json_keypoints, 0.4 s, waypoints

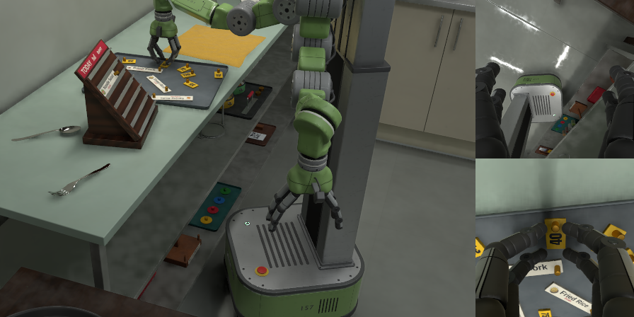R 414 -428 30, 0 0 -100, -90 44 0, 17, tips 18 -16 147, 18 17 147, -18 18 146, -18 -18 146. L 186 583 90, 0 0 -100, 100 -8 0, 126, tips 18 74 147, 18 -74 147, -18 -74 147, -18 74 147. Base. Camera 549 1551 927, -17 -81 -56, -98 18 4
{"right": {"points": [414.5, -428.5, 149.9, 430.5, -436.4, 29.8, 397.5, -420.3, 30.0], "thumb": [18.4, -16.1, 146.7], "index": [18.4, 16.6, 146.6], "middle": [-18.4, 17.9, 146.2], "ring": [-18.4, -18.3, 146.3]}, "left": {"points": [186.2, 582.2, 210.3, 259.1, 576.8, 90.4, 113.5, 588.3, 90.3], "thumb": [18.4, 74.0, 146.6], "index": [18.4, -74.1, 146.5], "middle": [-18.4, -74.1, 146.5], "ring": [-18.4, 74.1, 146.5]}, "base": [0.0, 0.0, 0.000]}

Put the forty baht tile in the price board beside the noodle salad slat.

{"right": {"points": [414.1, -428.2, 145.4, 423.6, -432.9, 25.4, 404.3, -423.6, 25.4], "thumb": [18.4, -7.8, 146.7], "index": [18.4, 8.7, 146.7], "middle": [-18.4, 11.4, 146.2], "ring": [-18.4, -11.8, 146.3]}, "left": {"points": [186.1, 582.2, 210.4, 259.1, 576.7, 90.5, 113.5, 588.2, 90.3]}, "base": [0.0, -0.1, 0.000]}
